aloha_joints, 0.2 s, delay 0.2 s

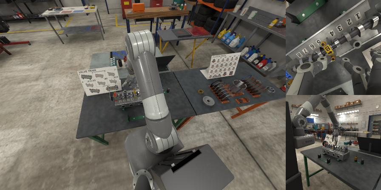R joints 5 38 -4 104 -8 44 -61, 601 -69 205, 0 0 -100, 77 64 0, 9, tips 0 -18 175, 30 114 165, 0 14 178, -30 114 165. Torso joints 901. Base. Head -26 55. Camera 5 125 959, 52 -25 -82, -44 -90 0
[0.079, 0.667, -0.061, 1.809, -0.139, 0.774, -1.067, 0.06, 0.000, -0.018, 0.175, 0.030, 0.114, 0.165, 0.000, 0.014, 0.178, -0.030, 0.114, 0.165, 0.901, 0.000, 0.000, 0.000, -0.459, 0.957]

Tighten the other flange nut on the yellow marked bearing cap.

[-0.119, 0.691, -0.317, 1.808, 0.107, 0.803, -0.325, 0.00, 0.000, -0.012, 0.173, 0.030, 0.101, 0.172, 0.000, 0.004, 0.174, -0.030, 0.101, 0.173, 0.901, 0.000, 0.000, 0.000, -0.457, 0.958]
